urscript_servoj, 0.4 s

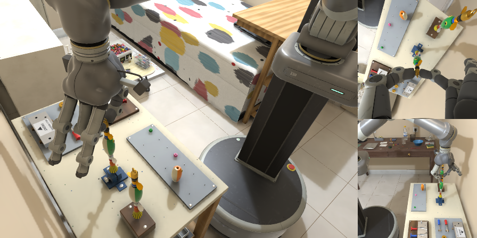R joints 1 52 -48 71 13 86 -85, 653 -308 218, 0 0 -100, 98 20 0, 8, tips 0 -17 157, 30 116 164, 0 14 159, -30 116 164. Torso joints 761. Base. Camera 888 0 623, -62 -34 -71, -56 82 9
servoj([0.0197, 0.9135, -0.8437, 1.2391, 0.2313, 1.5091, -1.4914])
rq_move(242)
set_thumb([0.000, -0.017, 0.157])
set_index([0.030, 0.116, 0.164])
set_middle([0.000, 0.014, 0.159])
set_ring([-0.030, 0.116, 0.164])
set_torso([0.761])
set_base([0.000, 0.000, 0.0000])

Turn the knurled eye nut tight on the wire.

servoj([-0.0706, 1.0167, -1.0731, 1.2449, 0.3922, 1.6162, -0.7495])
rq_move(255)
set_thumb([0.000, -0.011, 0.154])
set_index([0.030, 0.103, 0.172])
set_middle([0.000, 0.005, 0.154])
set_ring([-0.030, 0.103, 0.173])
set_base([0.000, 0.000, -0.0004])
